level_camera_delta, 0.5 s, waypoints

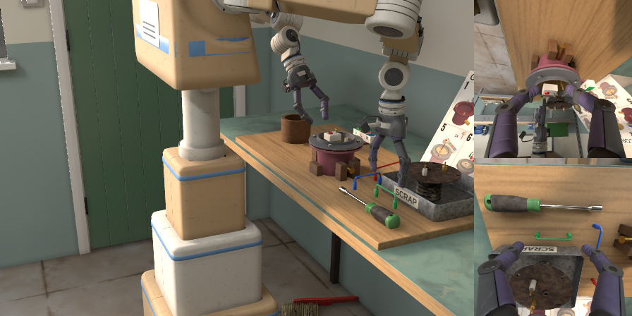R 348 497 1268, 0 100 -1, -35 1 94, 97, tips 0 -57 146, 0 56 147. L 216 436 1542, 35 82 -45, 79 0 61, 41, tips 0 29 146, 0 -29 147. Base. Camera 591, 0 34 94, 100 1 0

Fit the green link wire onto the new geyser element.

R499550501501497500501t500500500i500500500 L501507499500500500483t500492500i500510500 B500500500
